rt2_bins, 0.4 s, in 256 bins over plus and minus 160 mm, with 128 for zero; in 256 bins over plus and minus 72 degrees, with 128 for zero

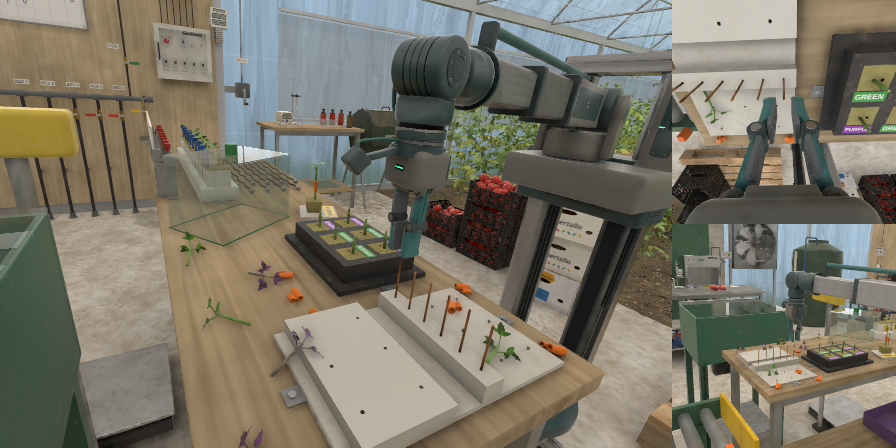R 789 197 983, 0 0 -100, 0 -100 0, 16. Camera 1099 543 1174, -46 -81 -35, -88 47 7

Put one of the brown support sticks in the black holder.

0 128 129 109 128 128 128 213
